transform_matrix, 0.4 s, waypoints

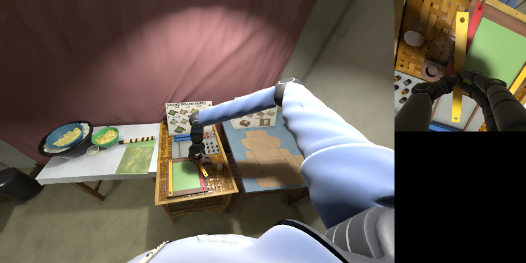R 653 -95 112, 1 0 -100, -31 95 0, 2, tips 0 -14 177, 15 11 178, -15 10 178. Base. Camera 138 -18 936, 69 -11 -72, -16 -99 0
matrix: -0.950 -0.311 0.006 0.653 -0.311 0.950 -0.001 -0.095 -0.005 -0.003 -1.000 0.112; gripper: 0.002; thumb: 0.000 -0.014 0.177; index: 0.015 0.011 0.178; middle: -0.015 0.010 0.178
base: 0.000 0.000 0.000

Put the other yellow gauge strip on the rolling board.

matrix: -0.999 -0.038 0.000 0.600 -0.038 0.999 -0.005 -0.106 0.000 -0.005 -1.000 0.108; gripper: 0.000; thumb: 0.000 -0.009 0.175; index: 0.015 0.007 0.177; middle: -0.015 0.006 0.177
